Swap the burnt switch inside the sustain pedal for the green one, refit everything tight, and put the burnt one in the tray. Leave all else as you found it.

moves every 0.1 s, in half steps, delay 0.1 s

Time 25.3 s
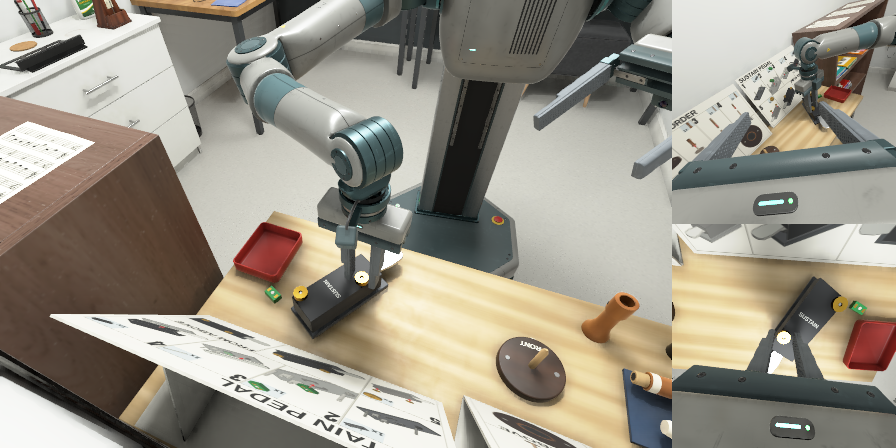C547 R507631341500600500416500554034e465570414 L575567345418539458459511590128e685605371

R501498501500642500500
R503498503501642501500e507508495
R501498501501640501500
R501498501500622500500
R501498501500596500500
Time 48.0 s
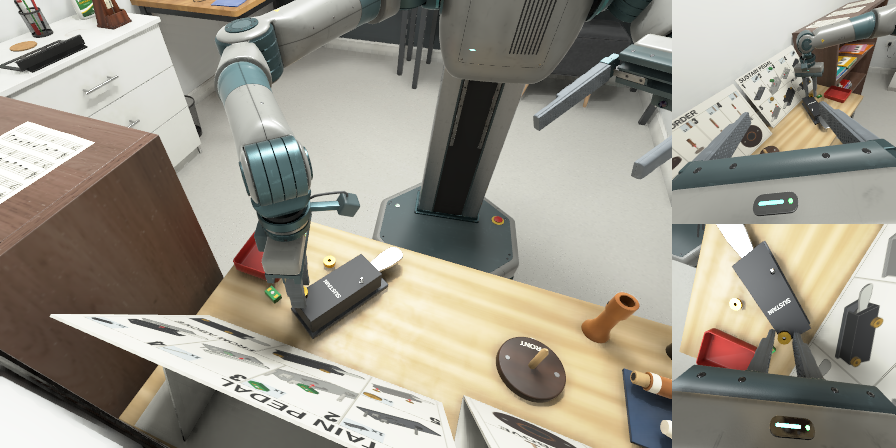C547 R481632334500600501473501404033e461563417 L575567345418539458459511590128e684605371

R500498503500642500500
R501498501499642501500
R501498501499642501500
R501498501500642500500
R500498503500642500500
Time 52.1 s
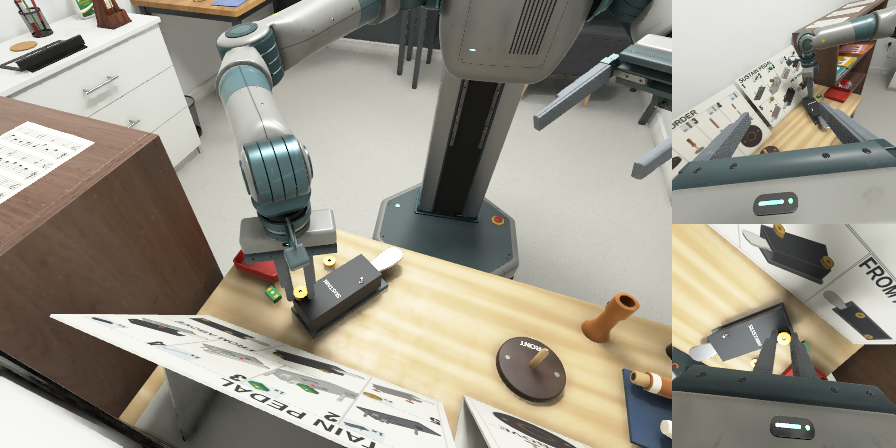C547 R481632334500600500403500478023e460565417 L575567345418539458459511590128e684605371

R500498503501364499500
R500498503500362500500
R500498503500362500500
R500498503500362500500
R500498503500362500500
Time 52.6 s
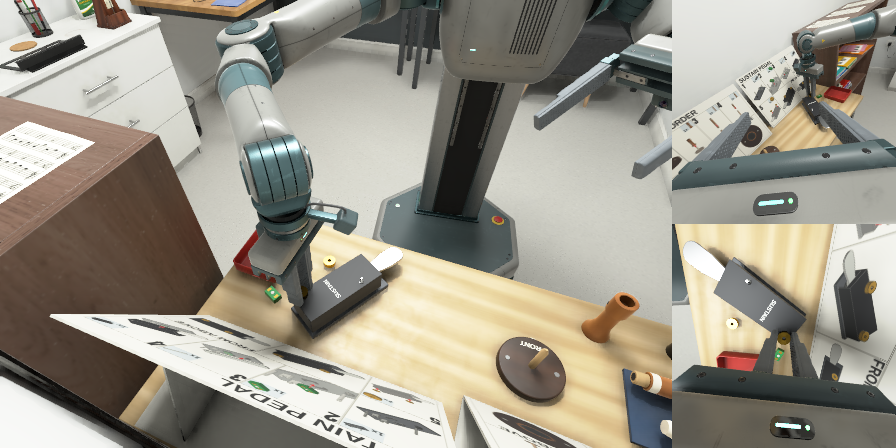C547 R481632334500600500476500403023e460563417 L575567345418539458459511590128e684605371

R500498503500362500500
R500498503500362500500
R500498503501362501500
R500498503501362501500
R500498503500364500500
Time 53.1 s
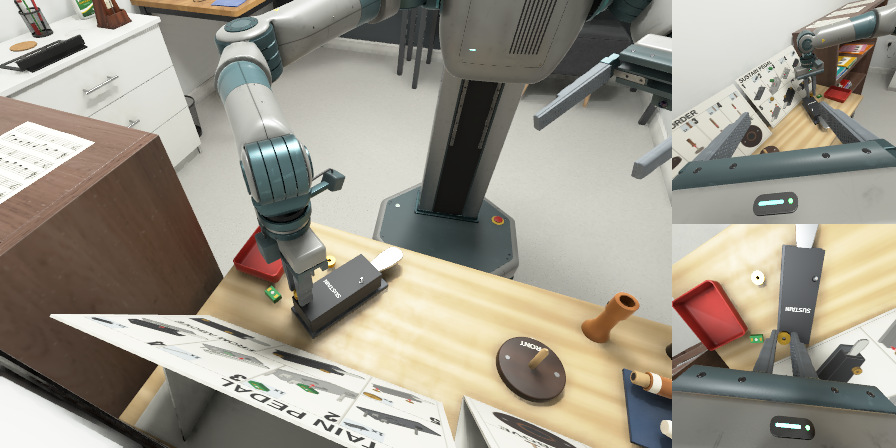C547 R481632334500600500570500428023e460562417 L575567345418539458459511590128e684605371

R500498503500388500500
R500498503500430500500
hold
hold
hold
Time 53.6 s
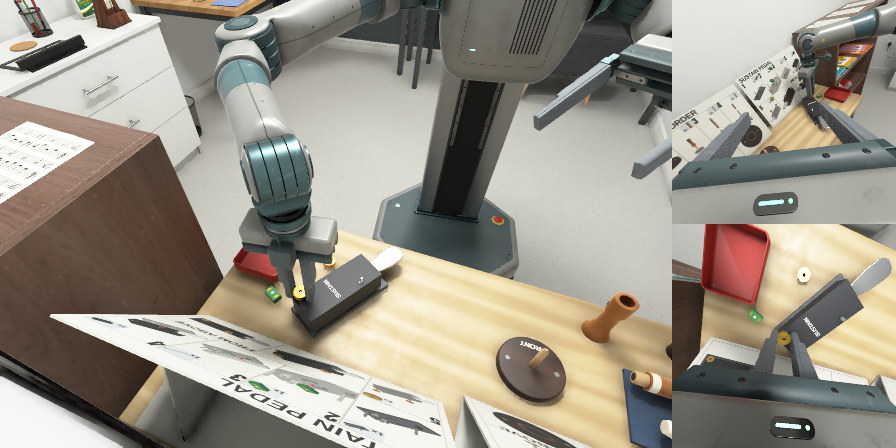C547 R481632334500600500598500480023e460562417 L575567345418539458459511590128e685605371

hold
R500498503500498500510
hold
hold
hold
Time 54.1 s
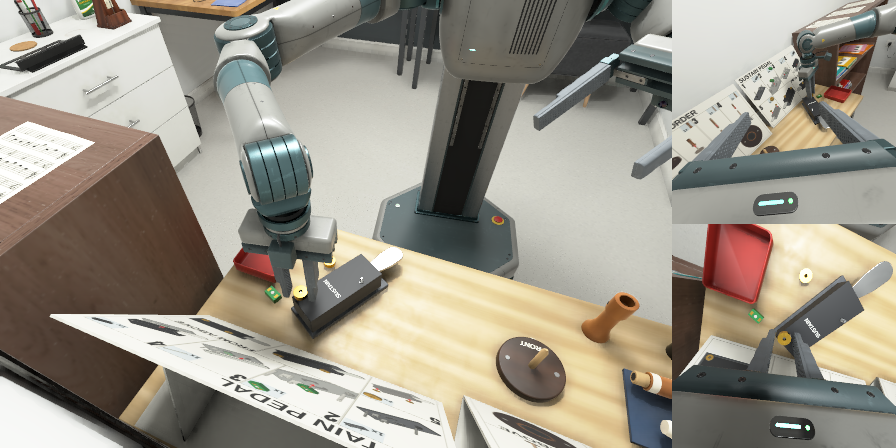C547 R481632335500600500598500481033e460562417 L575567345418539458459511590128e684605371

R501496501500508500500
R501496501500548500500
R501496501500592500500
R501498501501624501500
R501498501501636501500
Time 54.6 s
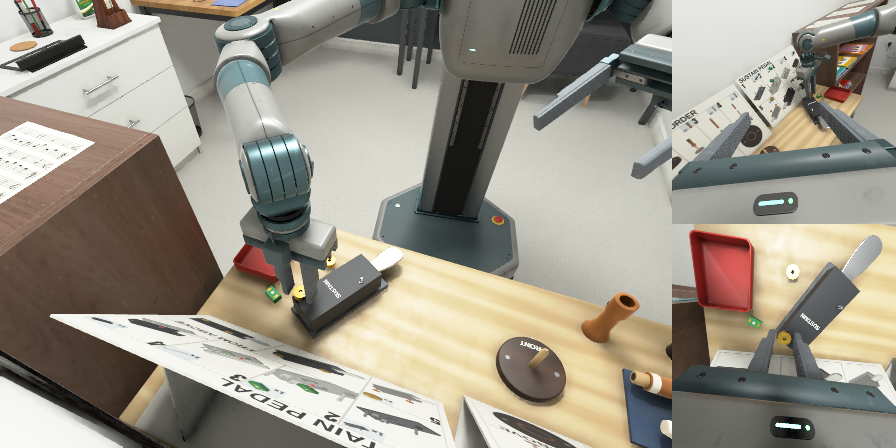C547 R481632334500600500587500451033e460562417 L575567345418539458459511590128e684605371

R501498501500640500500
R501498501499642501500e504502496
R501498501499642501500
R501498501500642500500
R501498501500642500500
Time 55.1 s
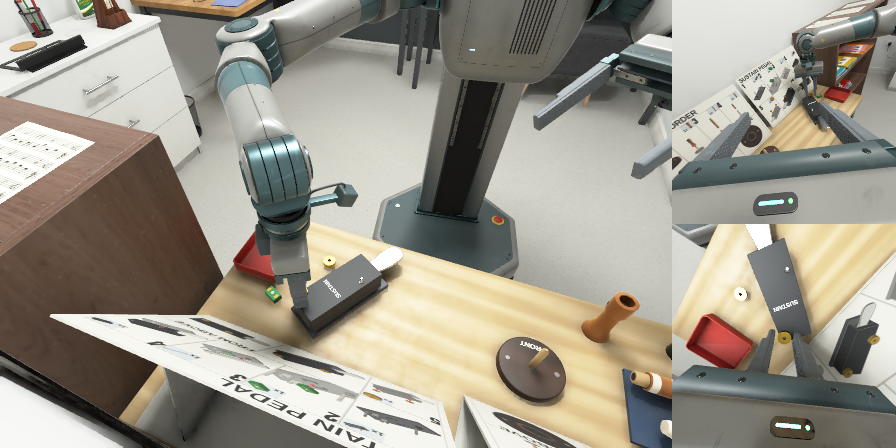C547 R481632334500600501493501400033e461563417 L575567345418539458459511590128e684605372

R501498501500642500500
R501498501500642500500
R501498501500642500500
R501498501500642500500
R500498503499642501500
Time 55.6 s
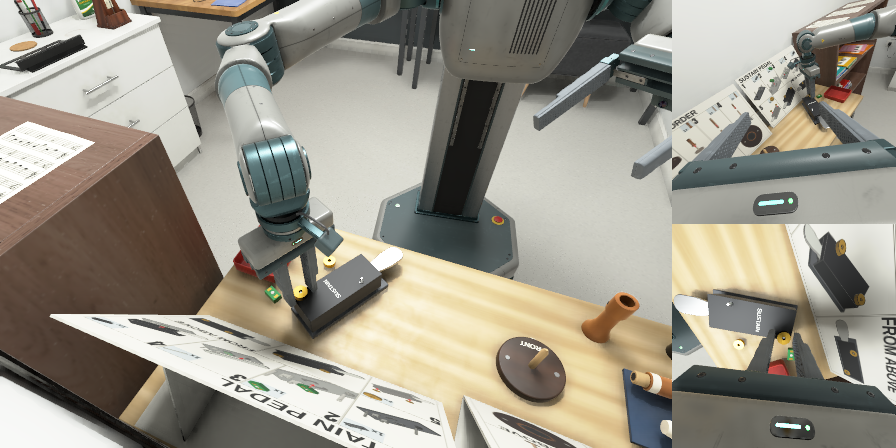C547 R481632334501600500410501456033e461564417 L575567345418539458459511590128e685605371

R500498503499642501500
R502498504500642500500
R501498501500642500500
R501498501500642500500
R501498501500642500500
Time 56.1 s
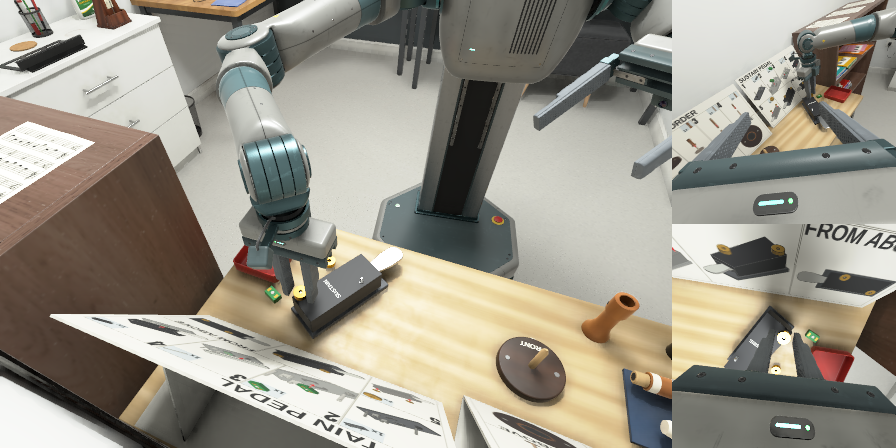C547 R481632334501600500416501555033e461566418 L575567345418539458459511590128e685605371

R501496501500642500500e505504494
R500496503500642500500
R500498503501642501500
R500498503500642500500
R501498501500638500500
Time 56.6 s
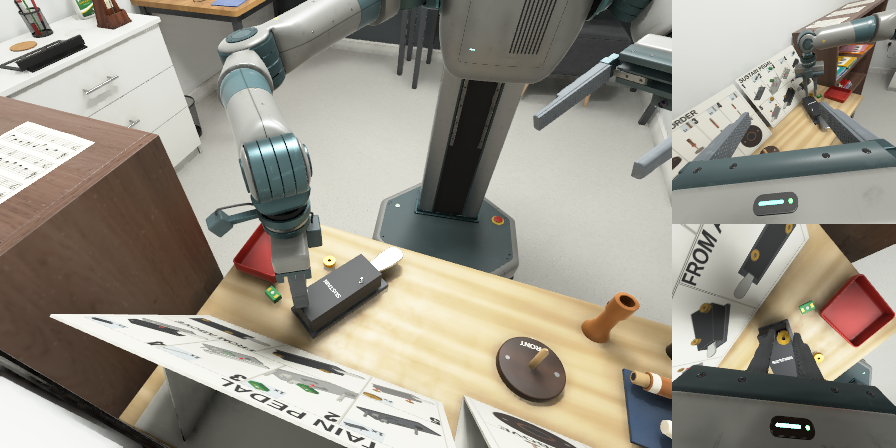C547 R481632334500600499505501600033e461567418 L575567345418539458459511590128e685605372

R501498501500618500500
R501498501500592500500
R501498501500560500500
R501498501500536500500
hold
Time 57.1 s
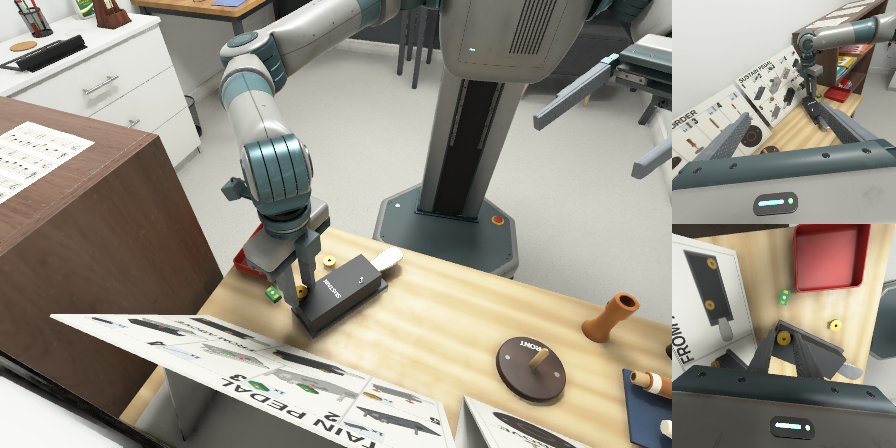C547 R481632334500600499562501579033e461569418 L575567345418539458459511590128e685605372

hold
hold
R501496501500500500467
hold
hold
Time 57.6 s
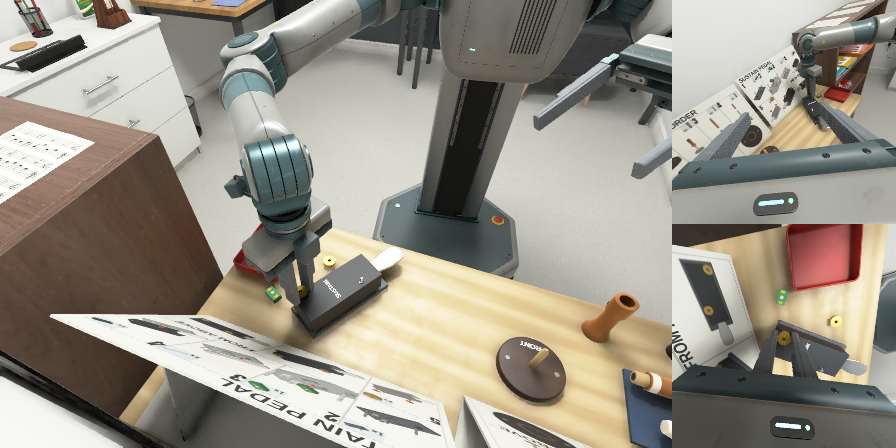C547 R481632334500600500565500576023e461569418 L575567345418539458459511590128e685605372

hold
R501496501500494500500
R501496501500456500500
R501496501500412500500
R501496501500380500500
R501496501500368500500
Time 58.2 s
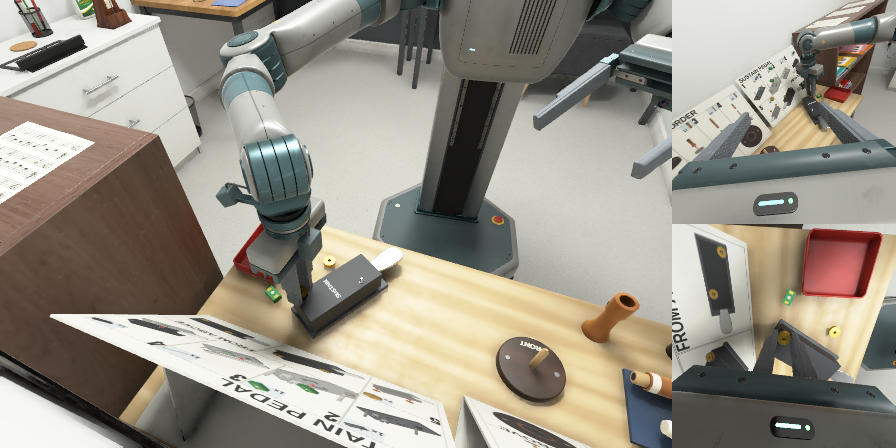C547 R481632334500600500540500592023e461568418 L575567345418539458459511590128e685605371

R501496501500364500500
R501496501500364500500
R501496501500364500500
R500496503500362500500
R502496504500362500500
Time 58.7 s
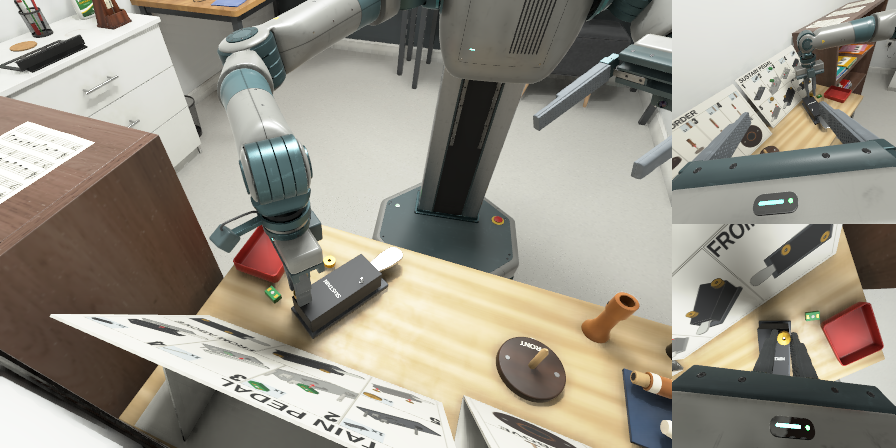C547 R481632334500600500437500578023e461566417 L575567345418539458459511590128e685605371

R502496504500362500500
R502496504500362500500
R502496504500362500500
R502496504500362500500
R502496504500362500500
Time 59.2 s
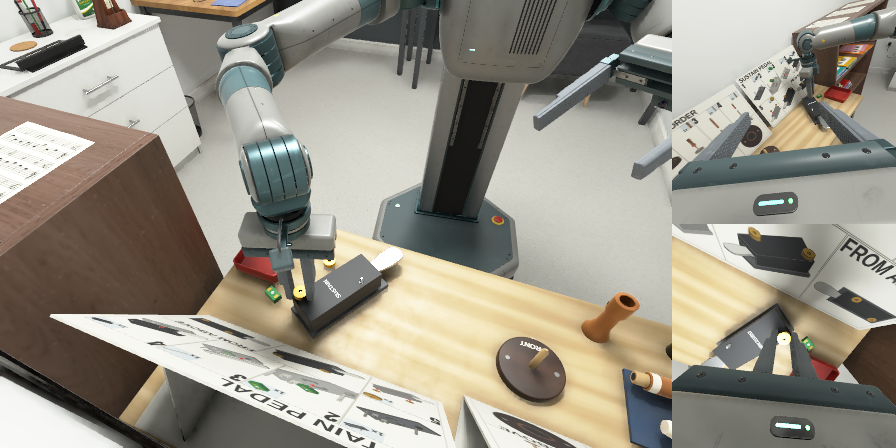C547 R481632334500600500401500488023e461565417 L575567345418539458459511590128e685605372

R500496503500362500500
R500496503501362499500
R500496503501364499500
R500496503501364499500
R500496503500362500500
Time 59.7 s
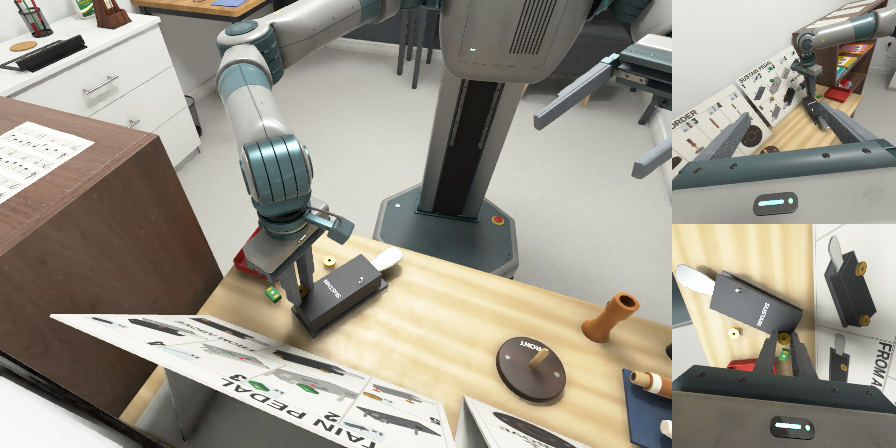C547 R481632334500600500448500414023e461564417 L575567345418539458459511590128e685605372

R500496503500362500500
R500496503500362500500
R500496503500362500500
R500496503500362500500
R500496503500362500500
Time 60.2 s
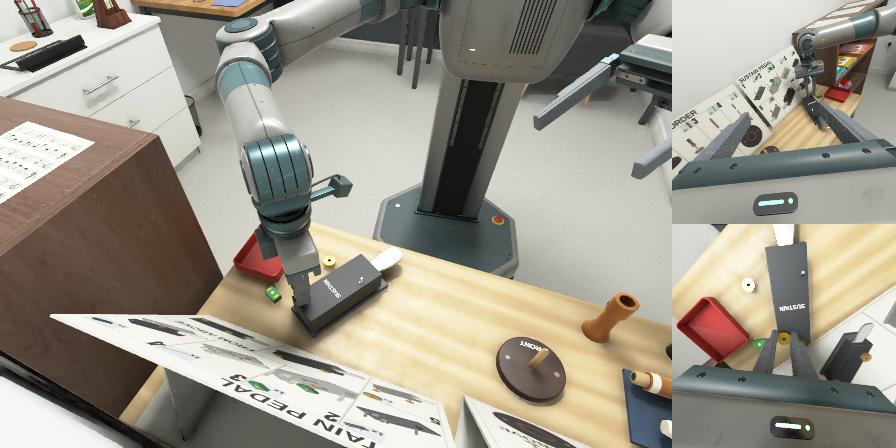C547 R481632334500600500545500411023e460563417 L575567345418539458459511590128e685605372

R500496503500362500500
R500496503500370500500
R500496503500408500500
R500496503500450500500
hold
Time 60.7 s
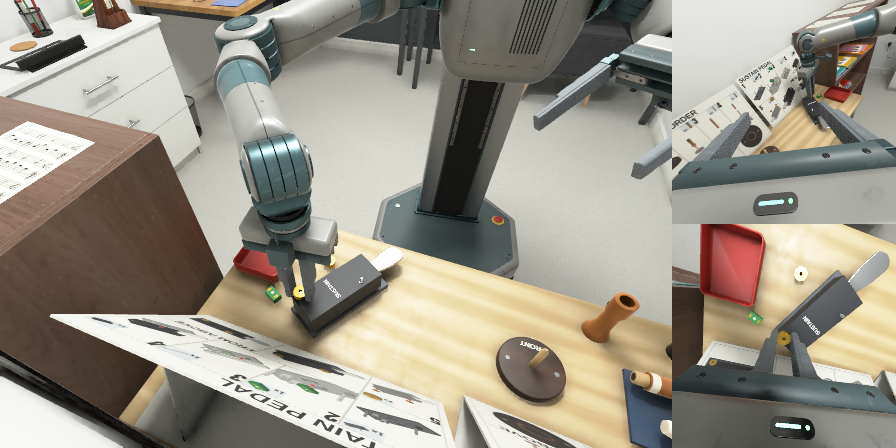C547 R481632334500600500598500479023e460562417 L575567345418539458459511590128e685605372

hold
hold
hold
R500496503500500500510
hold
hold
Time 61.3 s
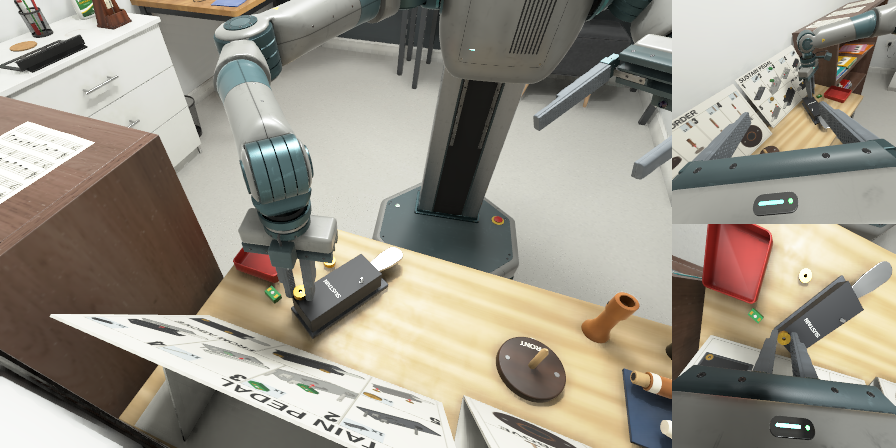C547 R481632334500600500598500481033e460562417 L575567345418539458459511590128e685605371

R501498501
R501500501501526501500
R501500501501570501500
R501498501500610500500
R501498501499630501500e504500496
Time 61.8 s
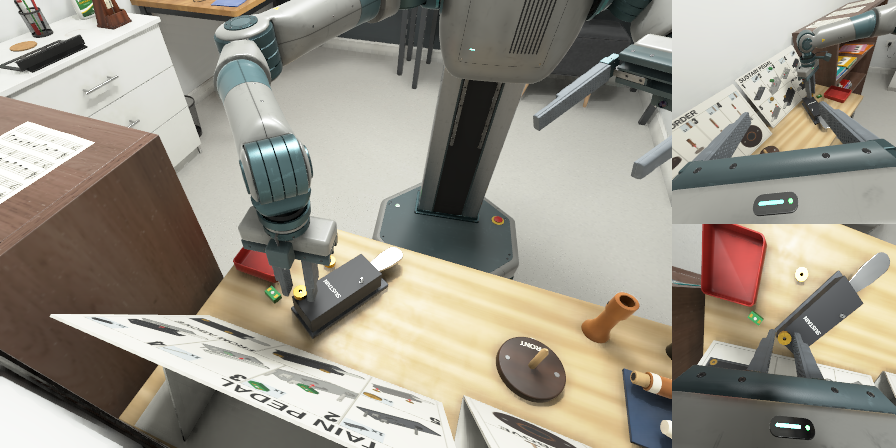C547 R481632335500600501594501467033e460562417 L575567345418539458459511590128e684605372

R501498501499638501500
R501496501500640500500
R501496501500642500500
R501498501500642500500
R503498503500642500500
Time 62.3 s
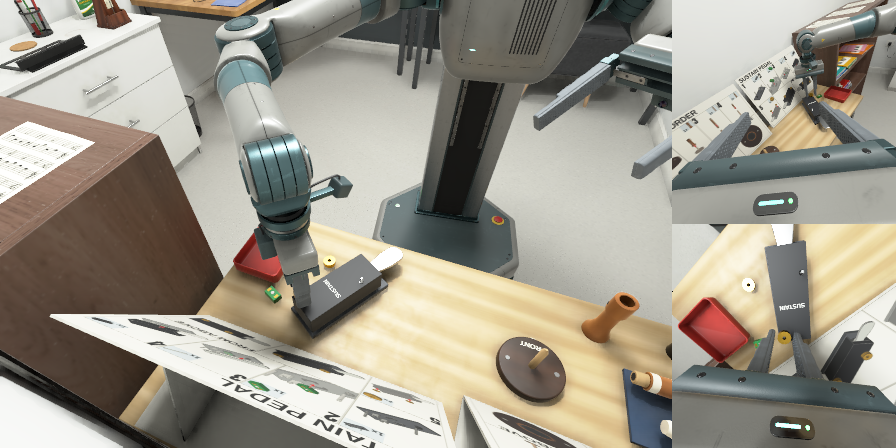C547 R481631334500600501514501401033e461562417 L575567345418539458459511590128e684605371

R503498503500642500500
R501498501500642500500
R501498501500642500500
R501498501499642501500
R501498501499642501500
